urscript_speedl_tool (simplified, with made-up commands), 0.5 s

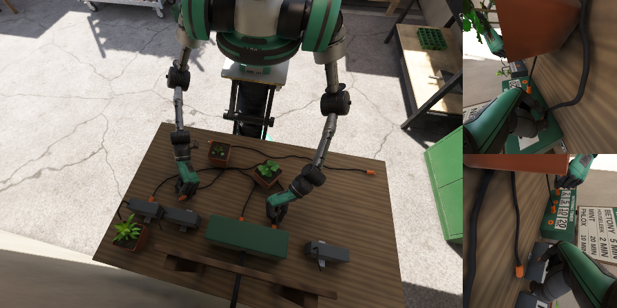R -216 784 276, -48 64 -61, 79 2 -61, 21, tips 15 22 124, 15 72 126, 6 44 74, -10 40 66, -22 39 60. L 131 791 170, -11 62 -78, 97 -10 -22, 0, tips 18 -36 125, 26 -52 126, 7 -45 62, -10 -43 56, -22 -42 51. Base. Camera 837, -3 86 50, 100 3 0

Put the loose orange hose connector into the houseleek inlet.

right: speedl(in_tool([0.016, -0.016, 0.002, 0.11, -0.04, 0.13]), a=5)
right: rq_move(202)
right: set_thumb([0.000, 0.000, 0.000])
right: set_index([0.000, 0.000, 0.000])
right: set_middle([0.000, 0.000, 0.000])
right: set_ring([0.000, 0.000, 0.000])
right: set_little([0.000, 0.000, 0.000])
left: speedl(in_tool([0.000, 0.000, 0.000, 0.00, 0.00, 0.00]), a=5)
left: rq_move(255)
left: set_thumb([0.000, 0.000, 0.000])
left: set_index([0.000, 0.000, 0.000])
left: set_middle([0.000, 0.000, 0.000])
left: set_ring([0.000, 0.000, 0.000])
left: set_little([0.000, 0.000, 0.000])
set_base([0.000, 0.000, 0.000])
